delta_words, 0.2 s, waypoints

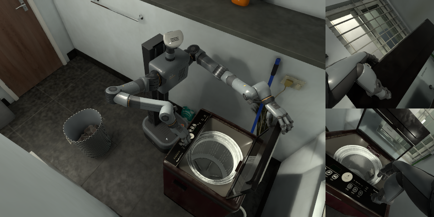R 106 1137 556, 1 100 -1, 82 -2 -57, 52, tips 17 12 123, 27 81 124, 6 81 124, -16 81 121. L 596 951 520, 25 81 -53, -35 59 73, 81, tips 18 2 124, 28 -96 124, 6 -94 125, -17 -94 121. Base. Camera 2237, -1 83 56, 100 1 0

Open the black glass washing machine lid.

R right 0 open 1t500500500i500500500m500500500r500500500 L right 1 down 6 near 1 tipright 1 close 16t499487501i499509501m500503500r501506500 B500500500
